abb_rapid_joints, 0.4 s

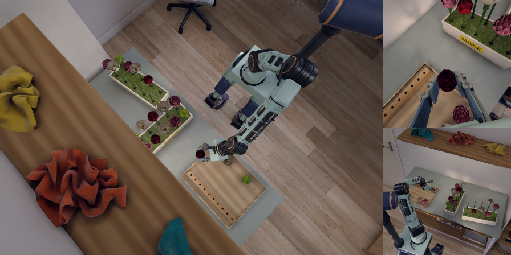R joints -51 29 -39 107 -14 34 69, 572 76 162, 39 -32 -87, -64 -77 -1, 40. Torso joints 302. Base. Camera 647 80 1260, -13 -12 -98, -66 75 0
MoveAbsJ [-51.4,29.2,-38.5,107.1,-13.5,33.6,69.4], vmax, fine, tool0;
g_MoveTo 39.8;
Set_torso [301.7];
Set_base [0.0,0.0,0.0];

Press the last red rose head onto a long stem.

MoveAbsJ [-46.6,22.2,-41.7,104.8,-14.7,41.0,64.2], vmax, fine, tool0;
g_MoveTo 38.2;
